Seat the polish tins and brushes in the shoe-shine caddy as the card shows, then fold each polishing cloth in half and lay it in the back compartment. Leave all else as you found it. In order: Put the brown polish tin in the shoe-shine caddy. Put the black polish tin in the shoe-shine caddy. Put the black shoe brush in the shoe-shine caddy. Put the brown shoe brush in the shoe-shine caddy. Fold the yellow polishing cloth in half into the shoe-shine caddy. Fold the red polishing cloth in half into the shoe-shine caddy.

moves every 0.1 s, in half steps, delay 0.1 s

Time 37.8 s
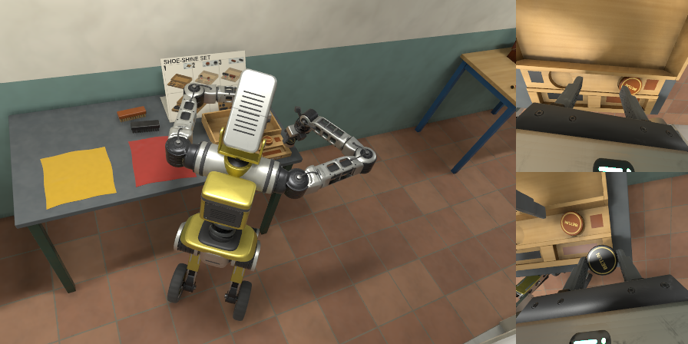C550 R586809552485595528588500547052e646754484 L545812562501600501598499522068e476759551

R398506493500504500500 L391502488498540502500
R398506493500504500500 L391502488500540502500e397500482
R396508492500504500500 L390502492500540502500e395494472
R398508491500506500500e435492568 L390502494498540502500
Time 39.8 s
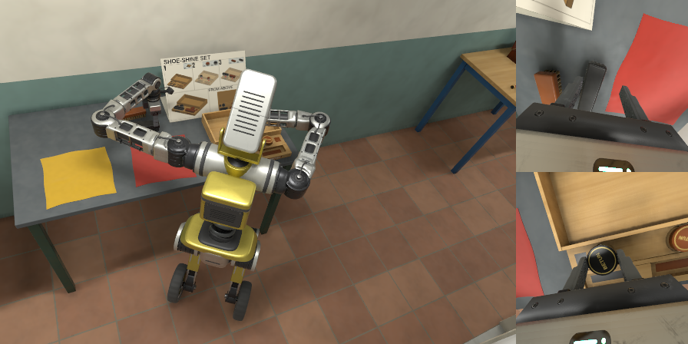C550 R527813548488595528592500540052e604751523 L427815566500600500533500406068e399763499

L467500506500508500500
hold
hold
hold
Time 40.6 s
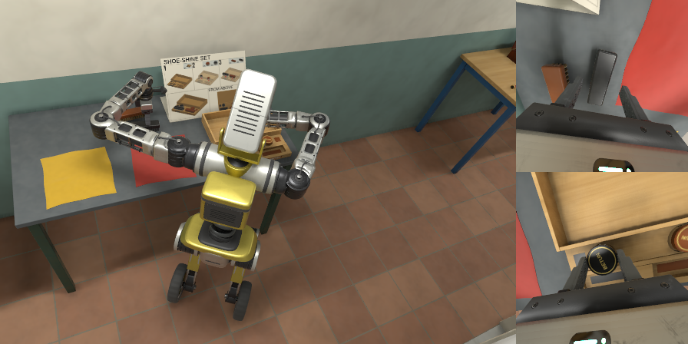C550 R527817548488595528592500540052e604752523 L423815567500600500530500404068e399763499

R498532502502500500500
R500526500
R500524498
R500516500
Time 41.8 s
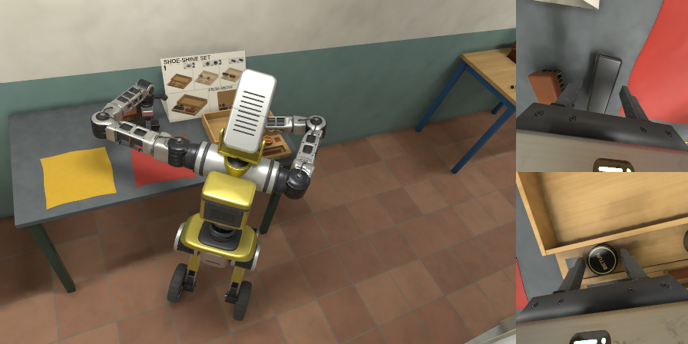C550 R526823548488595529592499540063e603756524 L423826567499600500529500404068e399764499

R500454498498500500500
R502470498494500497500
R502480498485500494500
R503484494477500491500
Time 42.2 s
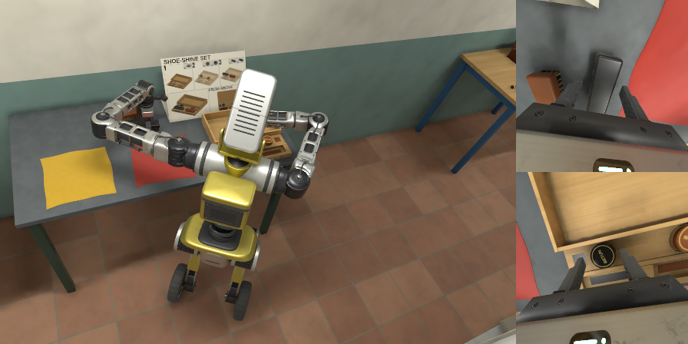C550 R527816548490597524592499540063e603752523 L423826567499600500529501404068e399764499

R503484492471500488500 L500500500
R503484492470500486500
R501482494475500489500
R501482496485500494500
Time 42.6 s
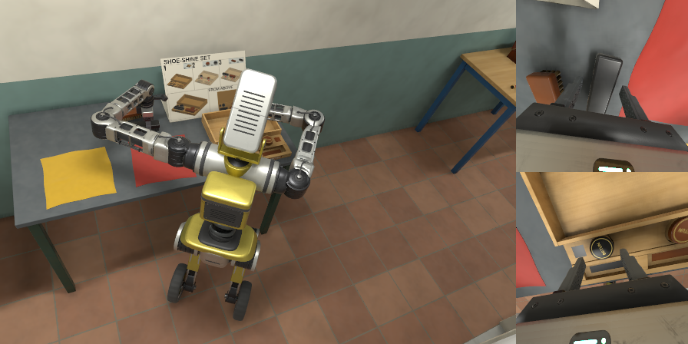C550 R527812546498600505592500540063e598751525 L423826567499600500529501404068e399764499

R500490498492500497500
hold
R500500500
hold
L500500500500500500462
hold
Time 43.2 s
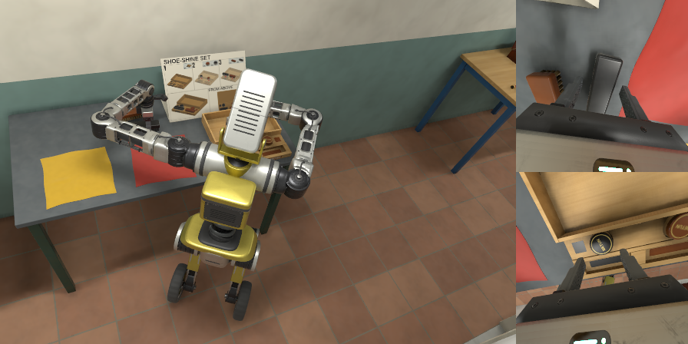C550 R527810546500600500592500540063e596750525 L423826567499600500529501404068e399764499

hold
hold
hold
hold
R524500519 L500470500
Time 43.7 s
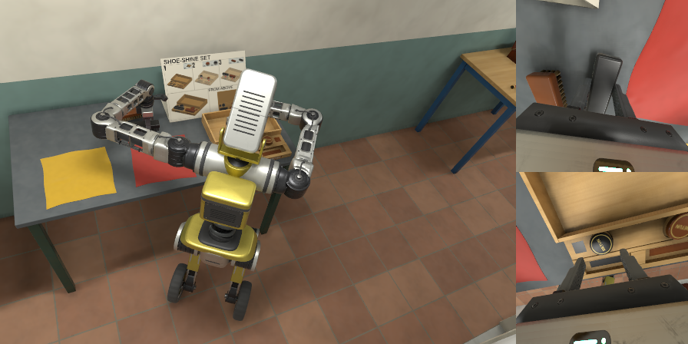C550 R527810546500600500592500540063e596750525 L423826567499600500529501404039e399764499

R549500541 L504438499498500500500
R571500556 L519420494
R580500563 L538422491
R586502570 L565440482500498500500
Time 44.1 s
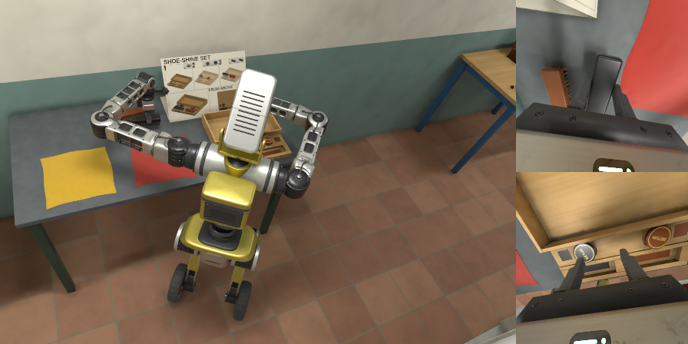C550 R541810557500600500592500540063e604752523 L427811566500600500529500404039e399762500

R586502570 L586460475
R586500570 L599478471498496500500
R582500567e513506496 L607492470e513490536
R569500556e511504495 L607500470500496498500
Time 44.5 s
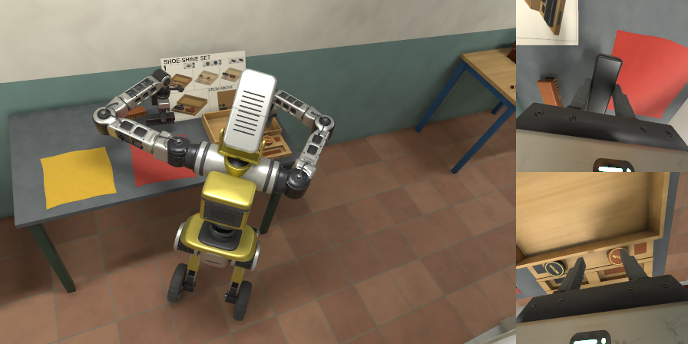C550 R557810570500600500592500540063e609753521 L444806561499600500531500405039e400762504

R551500541e504504499 L607498470
R527500522e502500498 L607500468498498498500
L609500470498496500500
R500498502 L607500472500496500500
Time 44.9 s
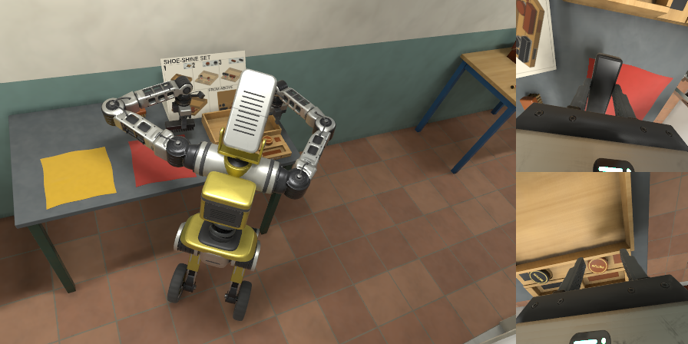C550 R566811578500600500592500540063e610754521 L471805553499600500534500406039e408759518

L607500470
L607500470500498498500
L607500470500496498500e577484571
L607500470500496498500
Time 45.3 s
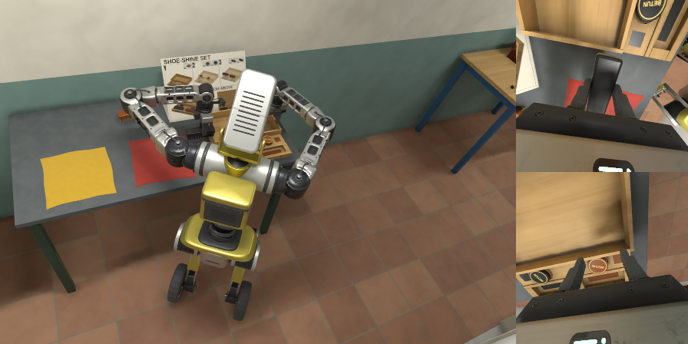C550 R566810578500600500592500540063e610754521 L491806547500600500535500406039e419758531

L607500470500496498500
L607502470
L607504470498496500500
L605512469e610492537
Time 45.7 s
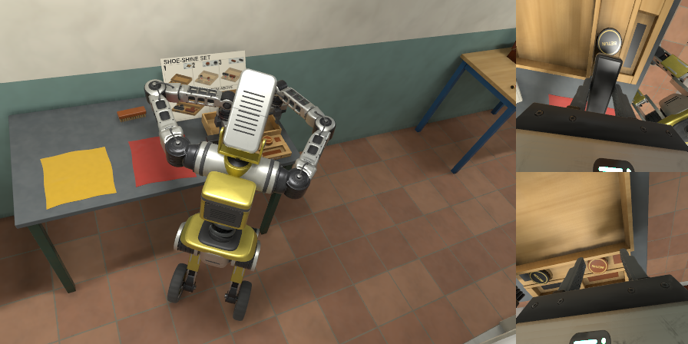C550 R566810578501600500592500540063e610754521 L517806540500600500538500408039e446756547

L598522473500498498500
R500500500500500502500 L582530478
L559532484500498498500
L531522492
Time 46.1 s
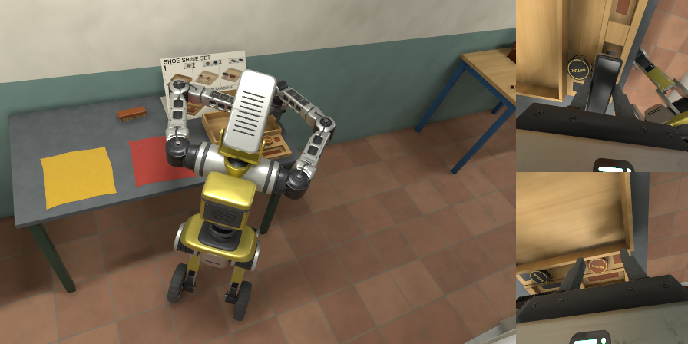C550 R566810578500600500592500540063e610754520 L535812534500600500540500408039e464757551

hold
hold
hold
L500520500
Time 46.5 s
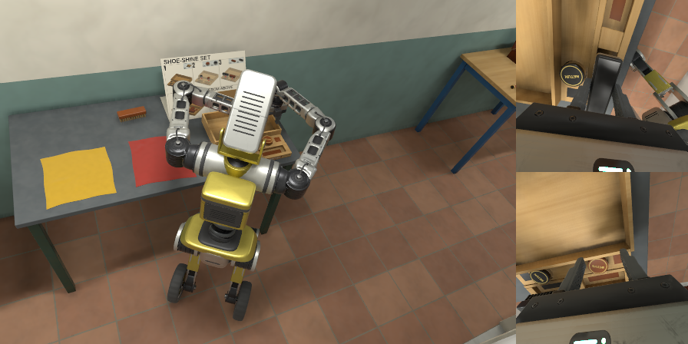C550 R566810578500600500592500540063e610754521 L536813534501600500540500408039e465757551

L500538500502500502500
L500538498
L500528500
L500524500
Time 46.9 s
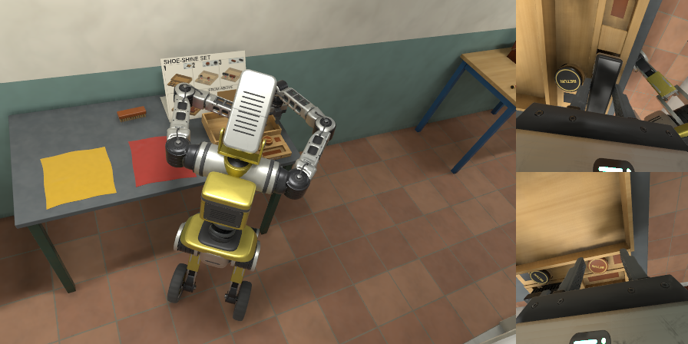C550 R566811578500600500592500540063e610754520 L536820534500600501540501408039e466761551

L500520500
L500512500
hold
hold
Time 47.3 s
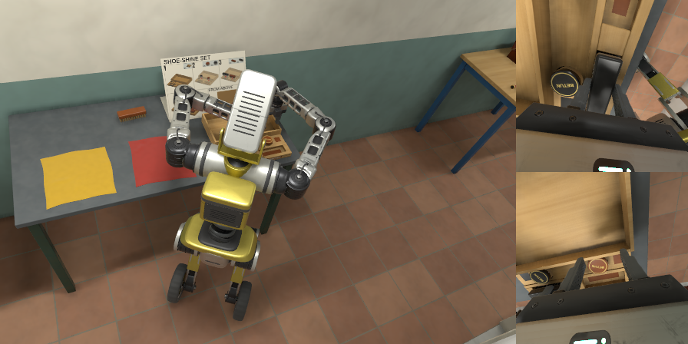C550 R566810578500600500592500540063e610754520 L536823534500600501540501408039e466763551

L500500500498500498510
L500500500498500498505
hold
L500496500
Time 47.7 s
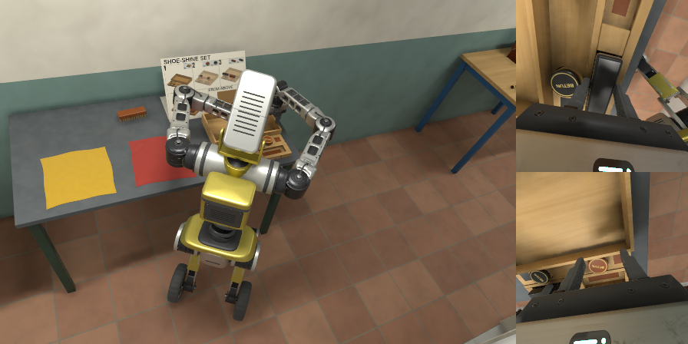C550 R566811578500600500592500540063e610754521 L536823534501600500540500408044e466763551

L498470500
L492444503500500500524
L466442512
L436454524
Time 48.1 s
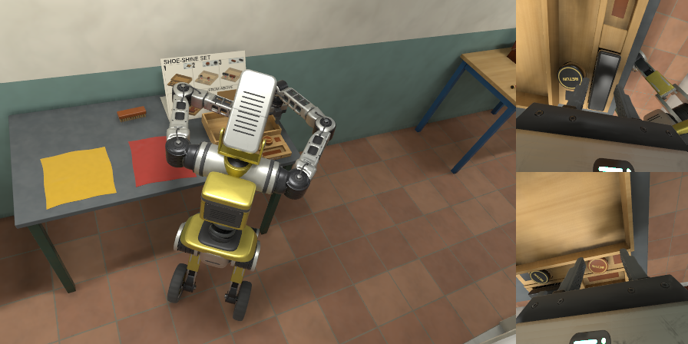C550 R566811578500600500592500540063e610754520 L533814535501600500540500408068e462759551

L415472533e406484482
L405490536500498500500e397494472
L400500537e396500462
L398506539500498502500
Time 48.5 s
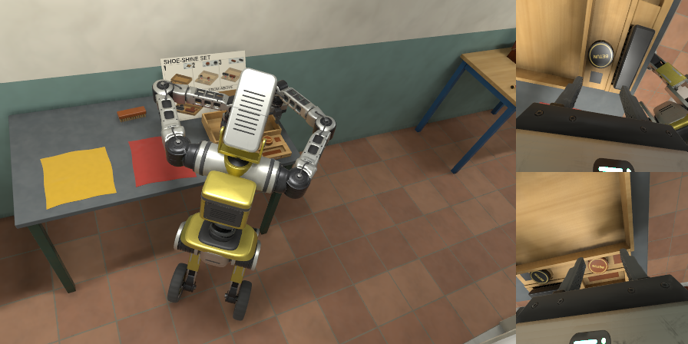C550 R566810578500600500592500540063e610753521 L516810542501600500541499409068e446757547

L398504539500498502500
L398504537500498502500
L400504537500498502500
L400504539500496500500
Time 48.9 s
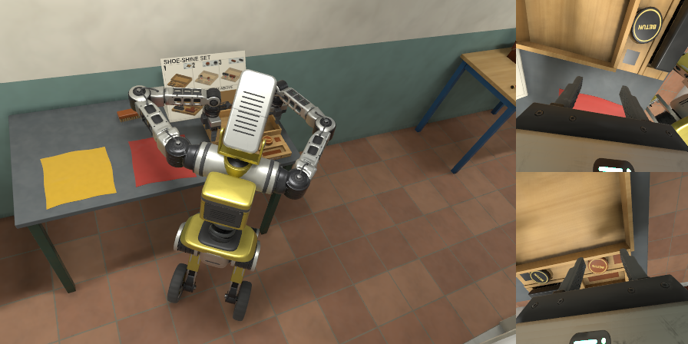C550 R566810578500600500592500540063e610754520 L491812551500600499542499409068e421760533

L400504539
L398504537e448502439
L398504539502498502500e457502444
L400504539e466500449
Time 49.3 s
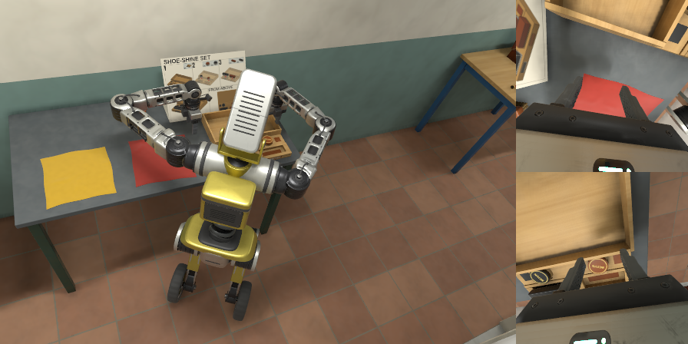C550 R566810578500600500592500540063e610754521 L469812560501600500544500410068e409761519

L400506537500498502500
L400504539500496500500
L398504539
L398504537
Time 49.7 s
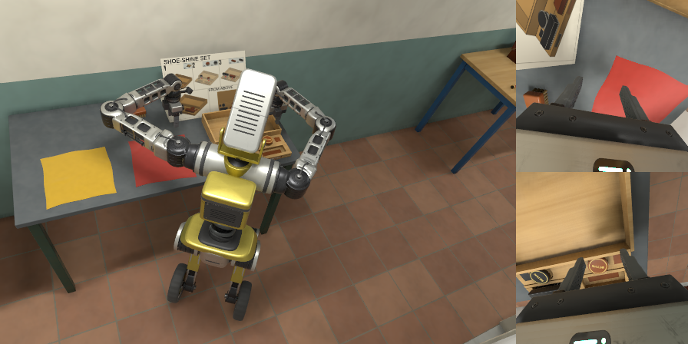C550 R566811578500600500592500540063e610754521 L447813568501600500545499411068e404762511

L400504537502498502500
L400504539
L398506539500498500500
L400506539500498500500
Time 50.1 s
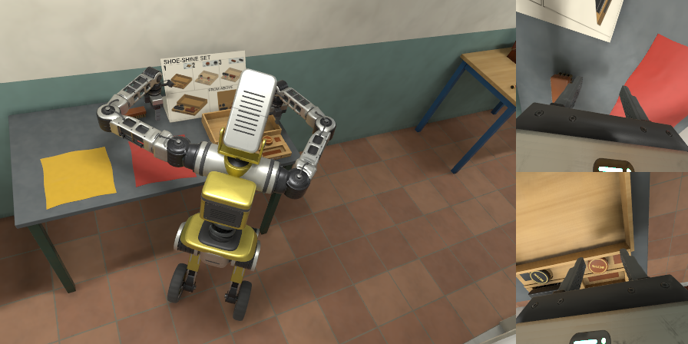C550 R566811578500600500592500540063e610754521 L428814576501600500546499411068e402762508

L404504538
L413504535502498502500
L432502527
L455500520
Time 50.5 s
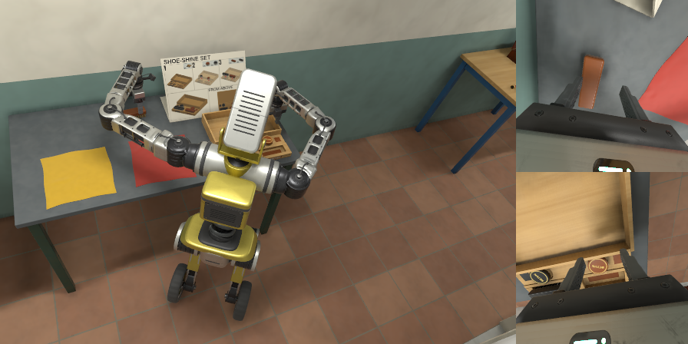C550 R566810578500600500592500540063e610754521 L406815584501600500548499412068e404763512

L476500511
hold
L500500500500498500500
hold
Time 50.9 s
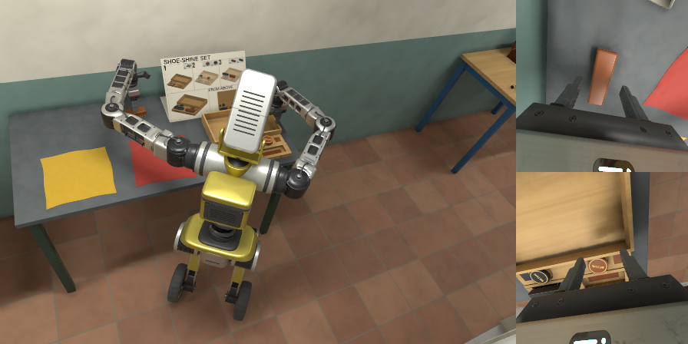C550 R566810578500600500592500540063e610754521 L403815585501600500548500412068e405763513

L502504500
L502524502500500502500
L503546504e501502504
L502550502
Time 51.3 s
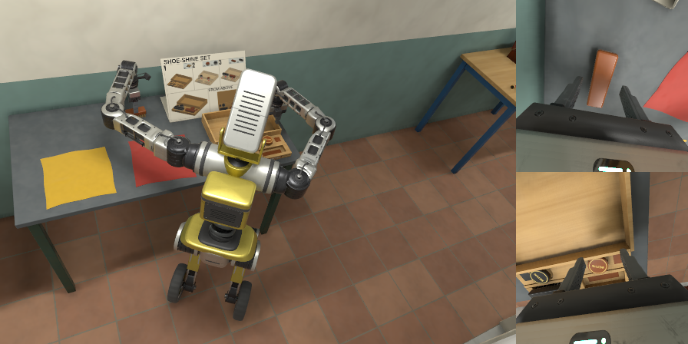C550 R566810578500600500592500540063e610754521 L404820585500600500548500412068e405763513

L502542502
L500526500
hold
hold
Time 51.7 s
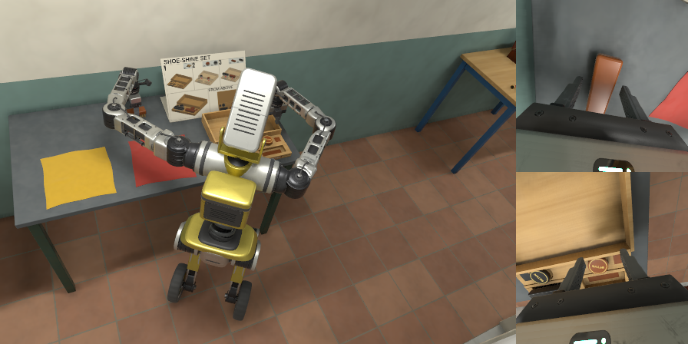C550 R566811578500600500592500540063e610753521 L404826585500600500548500412068e405764514

hold
L500500500502500500462
hold
L500500500500500500500
hold
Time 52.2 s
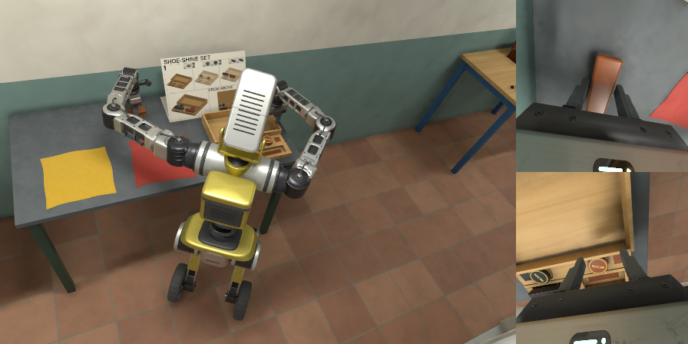C550 R566810578500600500592500540063e610753521 L404826585500600501548501412039e405764513

hold
hold
R526500499500494498477 L500470500
R555500499500488498500 L504438499
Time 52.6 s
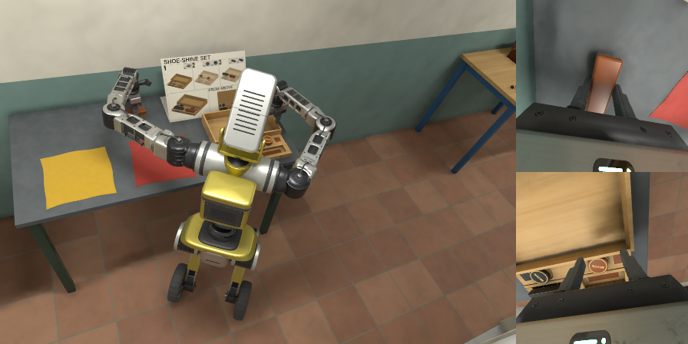C550 R568811578500600500591500541061e612753520 L404824586500600500548500412039e405764513

R581500499500478500500 L517420492
R593500500500466500500 L534422484
R599500499500460500500 L558440473498502500500
R599500499500458500500 L581458464
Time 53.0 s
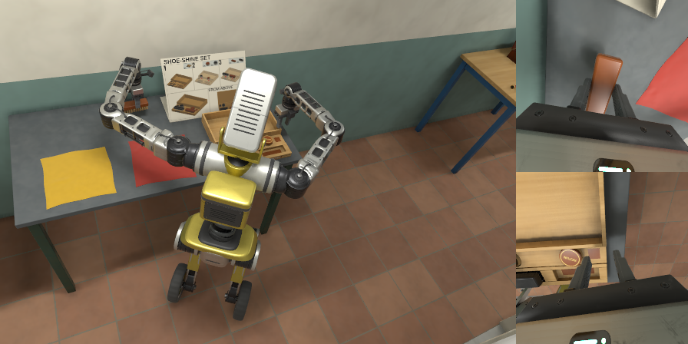C550 R587810577500600500580500561040e622754514 L411809582500600500548500412039e404761511

R597500499500458500500 L594478460
R593500500500462500500 L600492459
R579500500500472500500 L602500459498502500500
R559500500500482500500 L606500463
